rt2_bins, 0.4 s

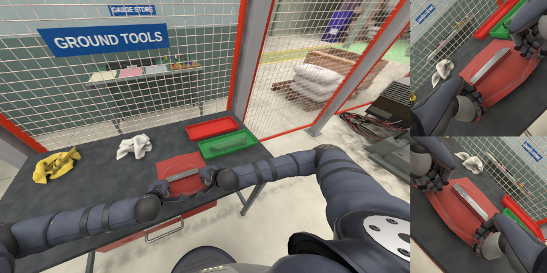R 417 -101 865, 2 1 -100, 94 33 2, 4, tips 15 35 124, 21 55 125, 4 52 126, -13 52 122, -28 52 110. L 404 79 866, 2 0 -100, -100 9 -2, 2, tips 15 -36 125, 21 -55 125, 4 -51 126, -13 -48 122, -28 -54 109. Base. Head -15 45. Camera 128 -21 1479, 68 -18 -71, -26 -97 0

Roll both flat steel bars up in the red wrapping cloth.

0 128 128 128 128 128 128 255 128 132 128 128 123 128 128 126 128 128 126 128 128 127 128 128 128 128 128 128 128 254 128 124 128 128 132 128 128 128 128 128 128 128 128 130 128 128 128 128 128 128
